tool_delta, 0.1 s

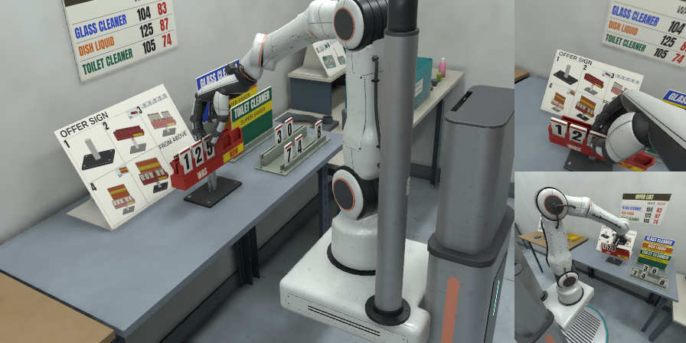R -180 601 1400, -24 94 -25, -78 -3 63, 14, tips 21 49 176, 33 84 178, 9 84 177, -14 58 86, -31 56 78. Base. Camera 1626, -3 46 89, 100 7 0

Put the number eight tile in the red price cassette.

R504500489500500500505t500497500i500503500m500503500r500500503l501498504 B500500500
